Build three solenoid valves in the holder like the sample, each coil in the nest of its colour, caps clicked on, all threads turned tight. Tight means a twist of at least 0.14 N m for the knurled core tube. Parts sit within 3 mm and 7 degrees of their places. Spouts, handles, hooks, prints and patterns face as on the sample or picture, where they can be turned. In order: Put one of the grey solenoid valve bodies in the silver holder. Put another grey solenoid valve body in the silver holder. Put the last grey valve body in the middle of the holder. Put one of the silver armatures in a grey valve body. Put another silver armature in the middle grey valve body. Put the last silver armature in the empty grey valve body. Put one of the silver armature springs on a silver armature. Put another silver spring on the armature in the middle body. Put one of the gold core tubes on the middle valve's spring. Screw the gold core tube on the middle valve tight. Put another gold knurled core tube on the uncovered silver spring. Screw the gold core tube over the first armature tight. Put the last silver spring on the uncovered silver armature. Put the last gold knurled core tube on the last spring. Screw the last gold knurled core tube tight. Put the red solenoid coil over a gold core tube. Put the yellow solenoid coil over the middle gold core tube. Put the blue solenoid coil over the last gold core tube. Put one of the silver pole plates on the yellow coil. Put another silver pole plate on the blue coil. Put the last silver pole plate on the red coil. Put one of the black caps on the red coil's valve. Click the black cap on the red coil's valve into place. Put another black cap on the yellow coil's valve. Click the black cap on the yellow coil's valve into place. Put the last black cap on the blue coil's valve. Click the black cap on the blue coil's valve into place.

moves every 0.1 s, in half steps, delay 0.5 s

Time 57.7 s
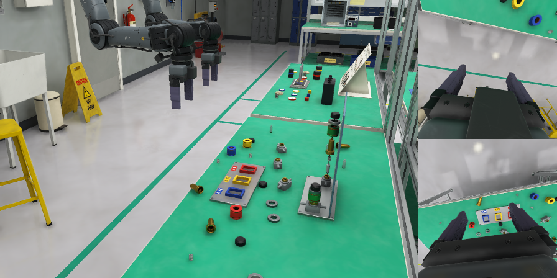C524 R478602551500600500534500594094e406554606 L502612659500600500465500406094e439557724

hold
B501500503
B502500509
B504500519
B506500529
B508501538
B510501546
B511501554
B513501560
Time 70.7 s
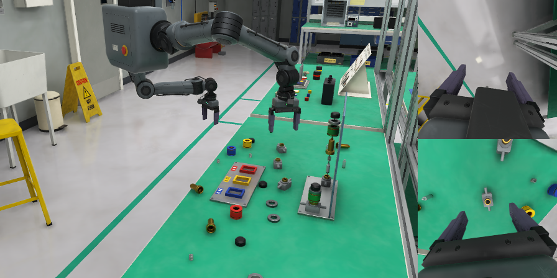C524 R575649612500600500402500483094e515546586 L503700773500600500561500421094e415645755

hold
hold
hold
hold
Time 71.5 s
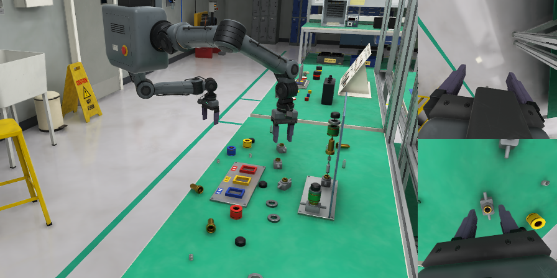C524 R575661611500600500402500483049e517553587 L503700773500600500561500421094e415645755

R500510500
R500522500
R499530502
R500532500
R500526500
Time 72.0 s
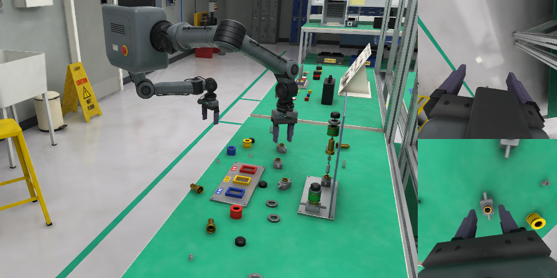C524 R575661611500600500402500483049e517553587 L503700773500600500561500421094e415645755

R500518500
hold
R500504500
R500500500500500500470
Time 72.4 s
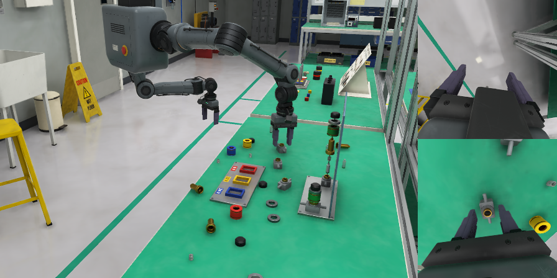C524 R575666612500600500402500483049e518555587 L503700773500600500561500421094e415645755

hold
R500500500
hold
hold
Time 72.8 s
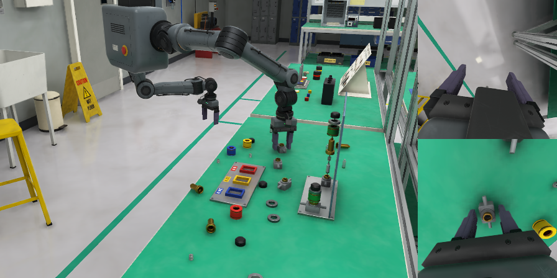C524 R575670612500600500402500483049e519558587 L503700773500600500561500421094e415645755

hold
hold
hold
R498486499500498500500
R498472496500494500500
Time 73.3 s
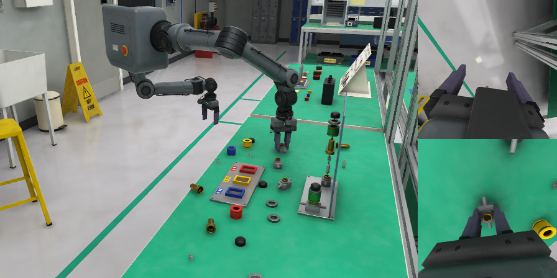C524 R575670612500600500402500482030e519558587 L503700773500600500561500421094e415645755

R489460484500484500500
R475458468500474500500
R462466451500468500500
R453478443500464500500
R450488441500464500500
R449496438500464500500
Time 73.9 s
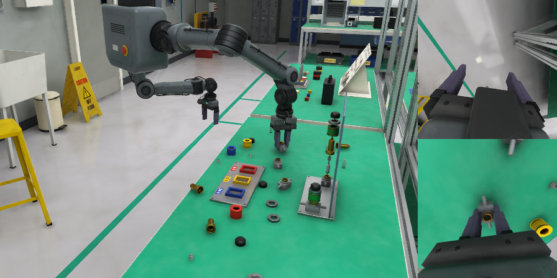C524 R575667611500600500402500480030e518556587 L503700774500600500561500421094e415645755

R449500438500464500500
R451500439500464500500
R452498437500466500500
R450498436500466500500
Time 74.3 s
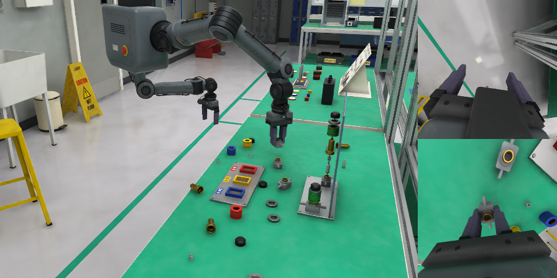C524 R567659602500600500409500458030e513541586 L503700773500600500561500421094e415645755

R449500438500464500500
R451502439500464500500
R452502440500466500500
R453504443500468500500
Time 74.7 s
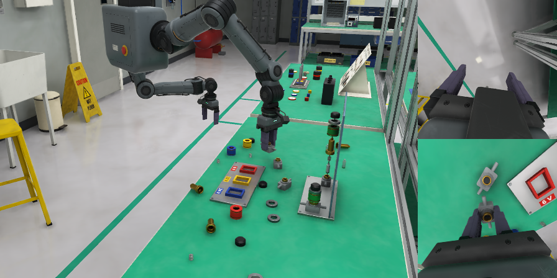C524 R556659588500600500424500435030e507531586 L503700773500600500561500421094e415645755

R461510453500472500500
R473514467500478500500
R487514483500488500500
R496512495500496500500
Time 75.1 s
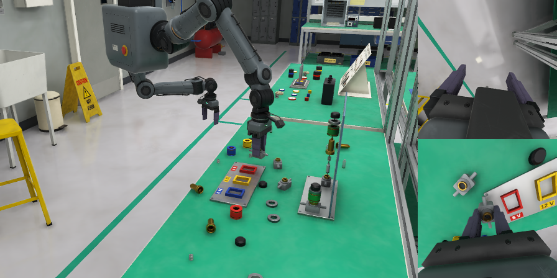C524 R545659575500600500444500417030e503526587 L503700773500600500561500421094e415645755

R500508500
hold
hold
R500506500
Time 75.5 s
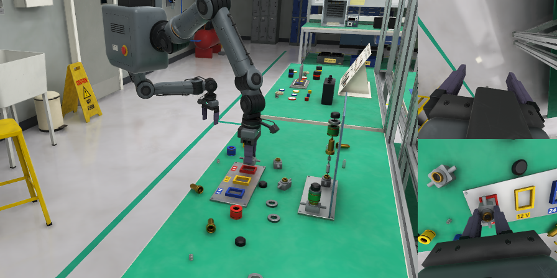C524 R537661564500600500463500407030e503525587 L503700773500600500561500421094e415645755

R500514500
R500516500
R500514500
R500514500500498500500
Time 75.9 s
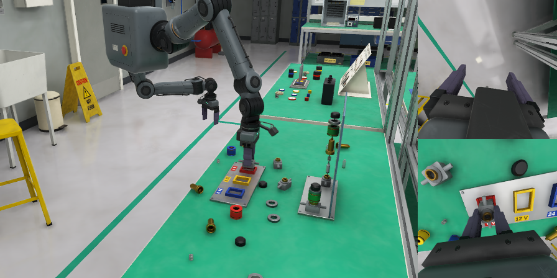C524 R536663564500600500465500406030e504527586 L503700773500600500561500421094e415645755

R500512500
R500506500
hold
hold
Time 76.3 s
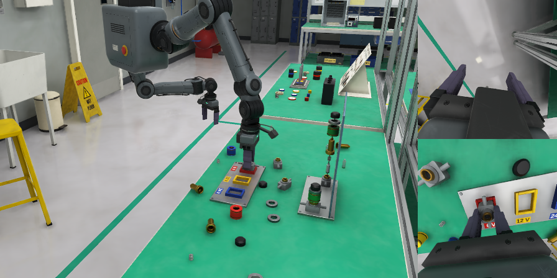C524 R536665564500600500465500406030e504529586 L503700773500600500561500421094e415645755

R500500500500500500515
hold
hold
hold
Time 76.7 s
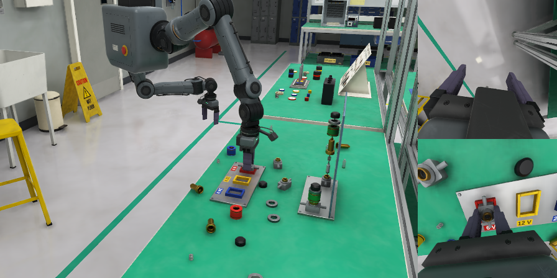C524 R536668564500600500466500406030e505530585 L503700773500600500561500421094e415645755

hold
hold
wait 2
R500484500
R501468498
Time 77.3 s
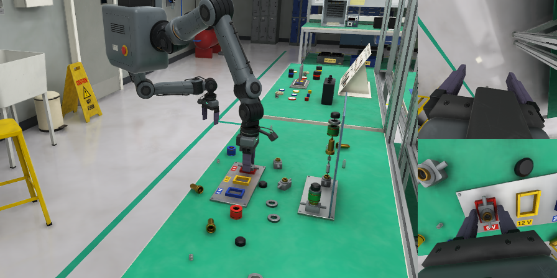C524 R536668564500600500466500406045e505530585 L503700773500600500561500421094e415645755

R506460494500490500500
R512462488499478502504
R520470479499470502500
R530482474500466500500
R532490471500464500500
R532494471500464500500
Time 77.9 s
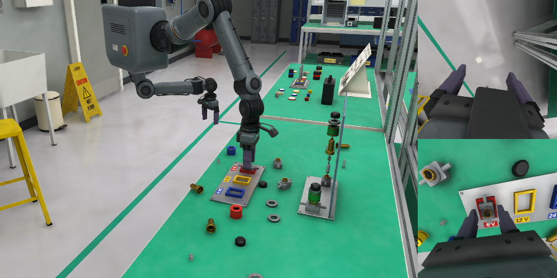C524 R536663563500600500467500406045e504528586 L503700773500600500561500421094e415645755

R533498469500464500500
R533500469500464500500
R533500469501464498500
R533500469501462498500
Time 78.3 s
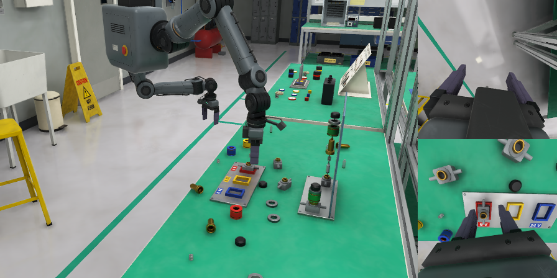C524 R541657559500600500490500401049e505525589 L503700773500600500561500421094e415645755

R532500468500464500500
R533500469498464499500
R535502470498464499500
R533502469500464500500
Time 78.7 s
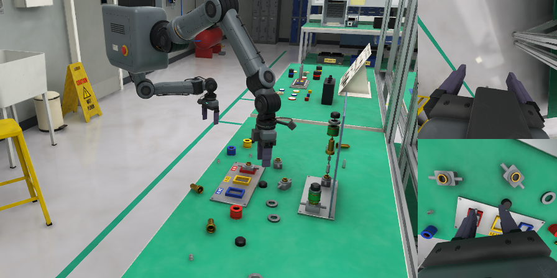C524 R549657552500600500518500402049e510529589 L503700773500600500561500421094e415645755

R531504469500464500500
R529506471500466500500
R524512477500472500500
R517514484500478500500
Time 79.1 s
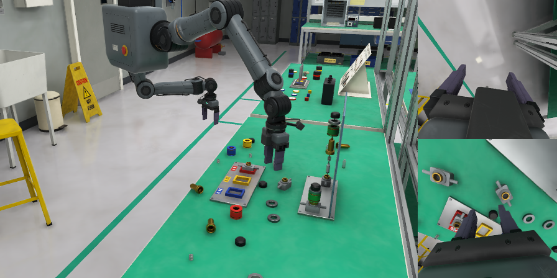C524 R556657545500600500545500410049e514534590 L503700773500600500561500421094e415645755

R510514492498486499500
R504510498498494499500
R501506498
R501502498500500500500
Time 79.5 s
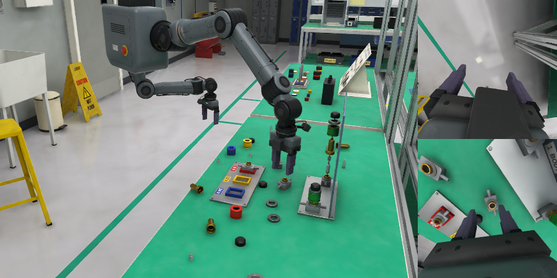C524 R563658538500600500566500425049e518542589 L503700773500600500561500421094e415645755

R500500500
hold
R500502500
R500512500
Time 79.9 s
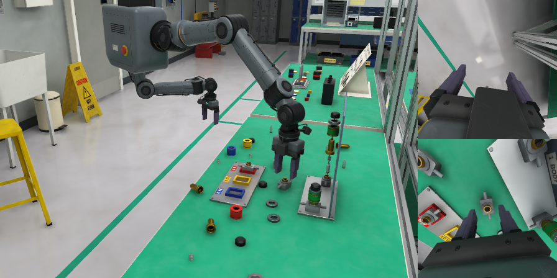C524 R564661537500600500573500432049e519547589 L503700773500600500561500421094e415645755

R499522502
R499530502
R500532500
R500528500
R501518498
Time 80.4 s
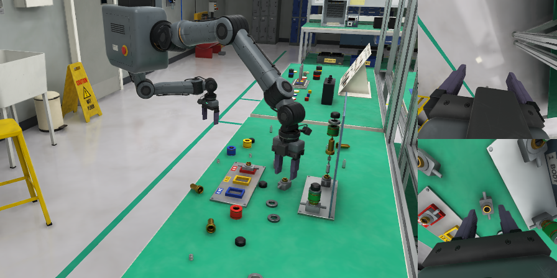C524 R564661536500600500573500432049e519548589 L503700773500600500561500421094e415645755

R501508498
R500504500
hold
R500500500500500500470
